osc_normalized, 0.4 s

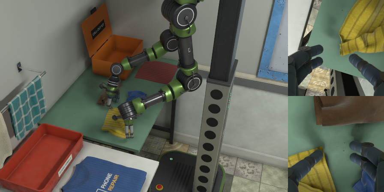R 484 74 22, 6 -17 -98, -4 -99 17, 44, tips 0 -31 145, 12 31 146, -12 31 146. L 280 308 62, -1 -9 -100, 34 -94 8, 44, tips 0 31 145, 12 -30 147, -12 -30 147. Base. Camera -278 1647 1401, 27 -75 -60, -94 -34 1

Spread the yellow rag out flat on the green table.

[0.000, 0.000, 0.000, 0.000, 0.000, 0.000, 0.25, 0.000, -0.008, 0.003, 0.000, 0.000, 0.000, 0.000, 0.000, 0.000, 0.142, 0.020, 0.087, 0.113, -0.085, -0.250, 0.30, 0.000, 0.000, 0.000, 0.000, 0.000, 0.000, 0.000, 0.000, 0.000, 0.000, 0.000, 0.000]
